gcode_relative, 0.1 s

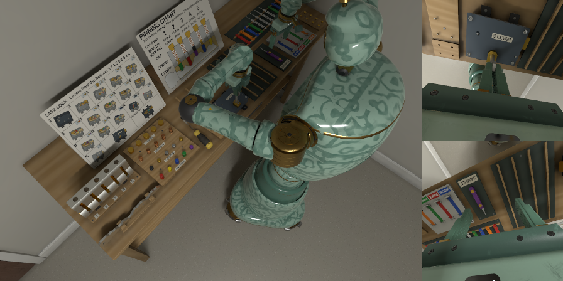R 370 -305 1048, 0 0 -100, 17 99 0, 83. L 364 4 987, -7 0 -100, -3 -100 0, 5. Base. Camera 28 653 1950, 25 -37 -89, -78 -63 4

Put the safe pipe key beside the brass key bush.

T2 G91 G1 X-1.6 Y0.1 Z-0.9 A0.1 B-1.0 C0.0 S0.2
